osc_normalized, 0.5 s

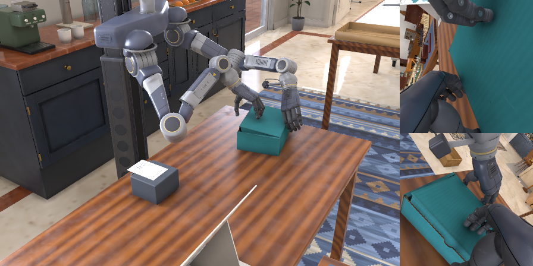R 484 -122 867, -1 0 -100, 99 16 -1, 66, tips 14 6 124, 21 87 125, 4 87 125, -13 87 122, -27 88 109. L 668 -86 823, 42 -4 -91, 13 99 1, 65, tips 15 -7 125, 21 -87 125, 4 -87 125, -13 -87 122, -28 -89 109. Base. Camera 745 -1613 1596, -26 84 -48, 96 28 -3

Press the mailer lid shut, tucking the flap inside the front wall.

[-0.022, 0.014, -0.057, -0.023, 0.082, 0.000, -0.36, 0.000, 0.000, 0.000, 0.000, 0.000, 0.000, 0.000, 0.000, 0.000, 0.000, 0.000, 0.000, 0.000, 0.000, 0.000, 0.009, 0.013, -0.003, 0.000, 0.000, 0.000, -0.34, 0.000, 0.000, 0.000, 0.000, 0.000, 0.000, 0.000, 0.000, 0.000, 0.000, 0.000, 0.000, 0.000, 0.000, 0.000, 0.000, 0.000, 0.000]
